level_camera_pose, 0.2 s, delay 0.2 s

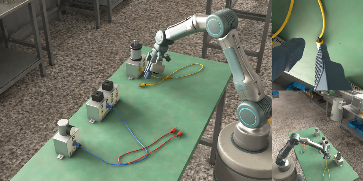R 45 1118 1741, -36 93 3, -2 2 -100, 23. Base. Camera 1180, -1 57 82, 100 1 0
R511780685464593503498502400023 B500500500

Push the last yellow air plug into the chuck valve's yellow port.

R509781686501597474530475408023
